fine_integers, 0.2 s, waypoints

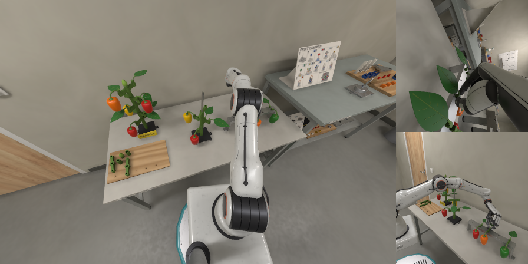R 680 -312 134, -53 -18 -83, 23 -97 6, 0, tips 21 52 176, 23 82 178, 9 61 104, -14 57 93, -30 56 84. Base. Camera 17 149 802, 60 -6 -80, -9 -100 0
68031,-31216,13353,28757,3168,-8617,0,2139,5169,17616,2255,8245,17763,873,6129,10411,-1405,5692,9279,-2989,5562,8376,0,0,0

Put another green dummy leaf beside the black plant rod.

68017,-31219,13338,28757,3167,-8622,0,2339,6969,16916,2555,6345,16963,873,6129,9911,-1405,5692,8879,-2889,5562,7976,3,5,0
